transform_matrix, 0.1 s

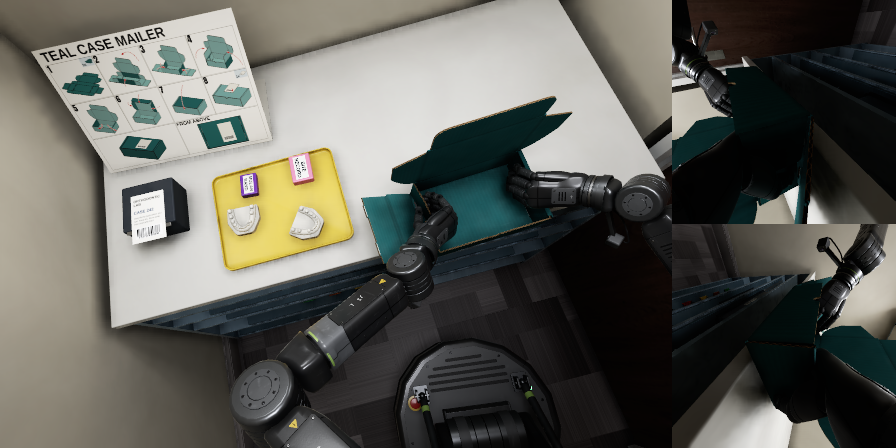R 553 -83 891, 75 11 -65, -14 99 0, 5, tips 16 39 124, 21 59 125, 4 60 124, -12 60 120, -28 62 109. L 524 137 888, 82 16 -54, -10 99 14, 0, tips 15 -39 124, 21 -54 125, 4 -51 124, -12 -47 120, -28 -51 109. Base. Camera 235 286 1704, 33 5 -94, -13 -99 -10
right matrix: -0.647 -0.141 0.750 0.553 -0.092 0.990 0.107 -0.083 -0.757 0.000 -0.653 0.891; gripper: 0.005; thumb: 0.016 0.039 0.124; index: 0.021 0.059 0.125; middle: 0.004 0.060 0.124; ring: -0.012 0.060 0.120; little: -0.028 0.062 0.109
left matrix: -0.558 -0.100 0.824 0.524 0.058 0.986 0.159 0.137 -0.828 0.136 -0.544 0.888; gripper: 0.000; thumb: 0.015 -0.039 0.124; index: 0.021 -0.054 0.125; middle: 0.004 -0.051 0.124; ring: -0.012 -0.047 0.120; little: -0.028 -0.051 0.109
base: 0.000 0.000 0.000

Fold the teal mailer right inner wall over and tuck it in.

right matrix: -0.634 -0.148 0.759 0.552 -0.098 0.989 0.111 -0.083 -0.767 -0.004 -0.641 0.875; gripper: 0.000; thumb: 0.014 0.049 0.120; index: 0.021 0.055 0.123; middle: 0.004 0.059 0.124; ring: -0.012 0.059 0.121
left matrix: -0.550 -0.097 0.829 0.525 0.062 0.986 0.157 0.138 -0.833 0.138 -0.536 0.884; thumb: 0.015 -0.052 0.119; index: 0.020 -0.043 0.121; middle: 0.005 -0.050 0.124; ring: -0.012 -0.046 0.120; little: -0.028 -0.052 0.109
